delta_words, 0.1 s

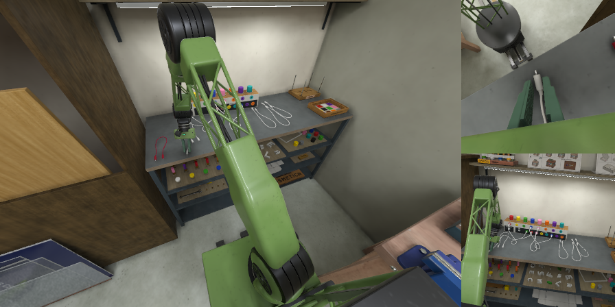R -257 643 654, 4 89 -46, -100 0 -10, 18. Base. Camera 648, 0 71 71, 100 0 0

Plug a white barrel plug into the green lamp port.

R down 3 near 1 tipaway 0 close 17 B500500500
